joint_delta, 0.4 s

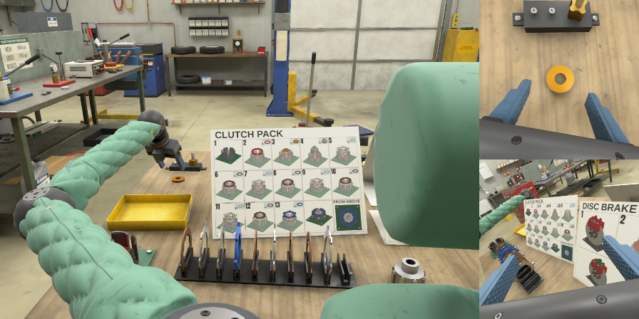R joints 61 57 -34 121 -76 48 -2, 701 -168 1122, 39 89 -22, 90 -42 -13, 110. L joints 83 63 -73 63 -96 68 -4, 951 752 869, 50 -2 -87, -5 -100 0, 72. Torso joints 465. Base. Camera -177 127 1359, 89 29 -35, 31 -95 -1

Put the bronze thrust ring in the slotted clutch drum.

L480473502460506473483500 B500500500
